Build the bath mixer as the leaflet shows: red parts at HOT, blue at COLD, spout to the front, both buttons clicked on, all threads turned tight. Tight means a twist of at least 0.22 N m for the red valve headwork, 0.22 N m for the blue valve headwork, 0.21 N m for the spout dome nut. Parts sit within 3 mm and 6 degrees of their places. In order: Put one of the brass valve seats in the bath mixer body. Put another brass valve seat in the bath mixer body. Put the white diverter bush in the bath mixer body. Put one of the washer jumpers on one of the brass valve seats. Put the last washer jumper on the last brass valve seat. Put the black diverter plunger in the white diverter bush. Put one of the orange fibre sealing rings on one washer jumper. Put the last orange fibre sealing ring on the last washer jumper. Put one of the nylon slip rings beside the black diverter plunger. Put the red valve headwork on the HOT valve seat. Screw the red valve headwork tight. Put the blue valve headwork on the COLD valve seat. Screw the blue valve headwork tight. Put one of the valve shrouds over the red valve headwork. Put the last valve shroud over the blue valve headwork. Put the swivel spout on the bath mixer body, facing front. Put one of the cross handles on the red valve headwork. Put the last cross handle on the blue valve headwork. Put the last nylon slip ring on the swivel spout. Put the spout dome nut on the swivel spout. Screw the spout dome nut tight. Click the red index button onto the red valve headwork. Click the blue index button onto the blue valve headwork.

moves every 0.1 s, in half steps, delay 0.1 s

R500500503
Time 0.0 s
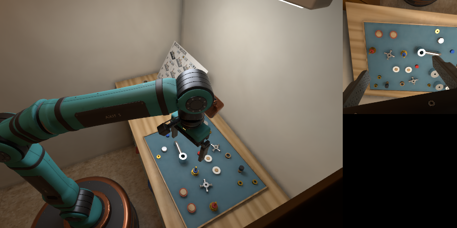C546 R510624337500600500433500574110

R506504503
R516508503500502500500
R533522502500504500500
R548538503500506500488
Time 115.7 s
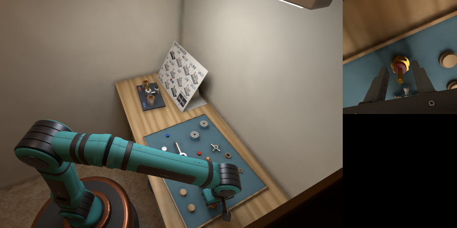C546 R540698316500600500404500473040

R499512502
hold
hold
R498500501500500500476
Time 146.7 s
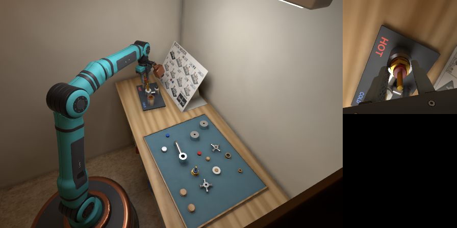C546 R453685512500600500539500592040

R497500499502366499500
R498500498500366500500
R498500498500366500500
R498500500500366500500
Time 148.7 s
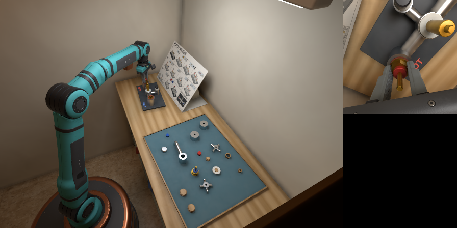C546 R453685511500600501459501409026

R497500499498570501500
R497500499500612500500
R497500499500632500500
R499500499500638500500
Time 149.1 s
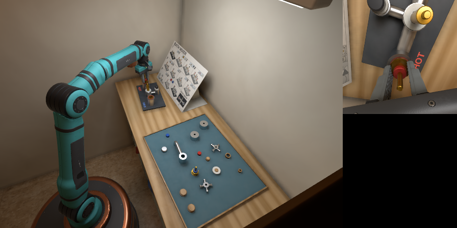C546 R453685511500600500418500442026

R498500499500638500500
R498500499500638500500
R498500500500636500500
R498500500500636500500
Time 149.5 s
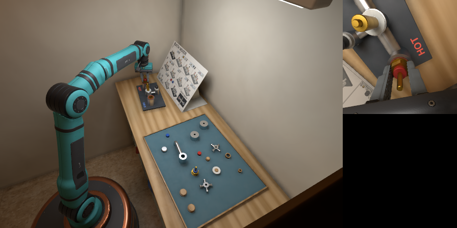C546 R453685511500600500402500521026

R500500500500636500500
R500500500500638500500
R500500500500638500500
R500500500501640499500
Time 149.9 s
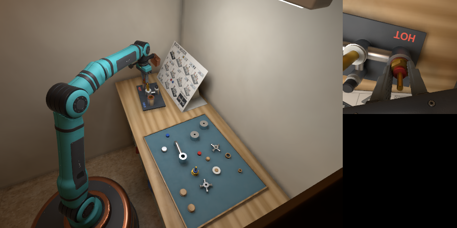C546 R453685511500600500449500586026

R500500500501640498500
R500500500501640498500
R500500498500638500500
R500500498500626500500
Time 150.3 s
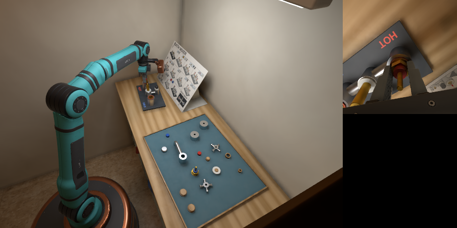C546 R453685512500600500530500595026

R499500498500596500500
R499500498500570500500
R500500497499554498500
R500500497499550499500
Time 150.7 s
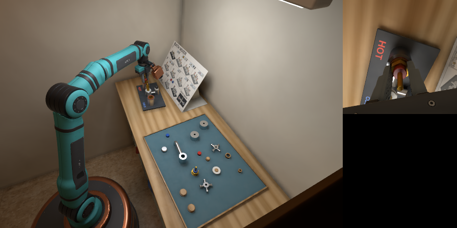C546 R453685512500600501573500569026

R500500497500548500500
R500500497500540500500
R500500497500526500500
hold
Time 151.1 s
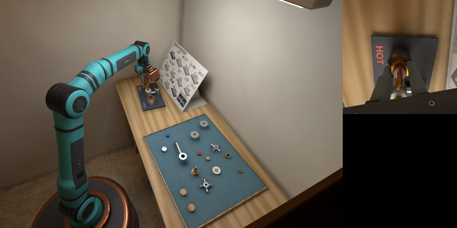C546 R453685511500600501587500550026

hold
hold
R498500499500502500511
hold
hold
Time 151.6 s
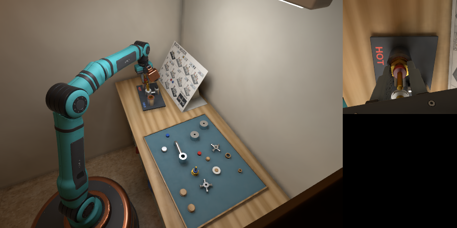C546 R453685511500600501588500548037

hold
R498498499
R498488499
R498474499
R498448499500494500500
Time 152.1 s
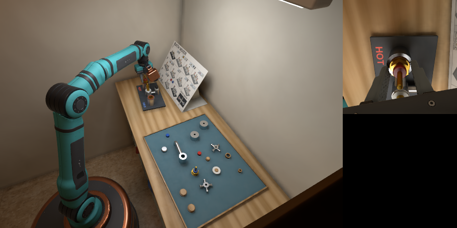C546 R453684511500600501588500548037

R500428496500486500500
R514426467498474499500
R529440431500464500500
R543462399500456500500
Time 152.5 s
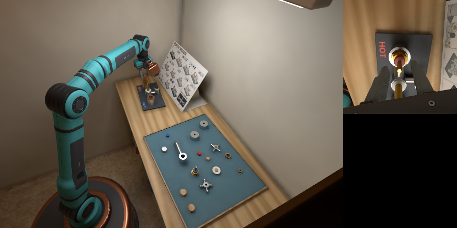C546 R455673509500600500583500556037

R547482384500454500500
R552498379498454499500
R551506377499454499503
R553510377499454499500
